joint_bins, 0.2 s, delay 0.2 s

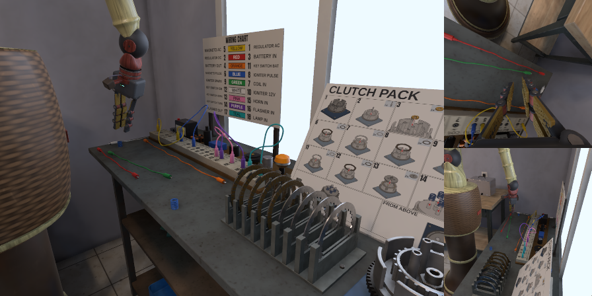R joints -15 8 73 83 58 28 -66, 410 215 125, -10 39 -92, -43 81 39, 20. Torso joints 417. Camera 104 -704 330, 59 74 -31, 77 -63 -3

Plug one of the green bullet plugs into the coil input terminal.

107 129 128 127 94 113 107 39 128
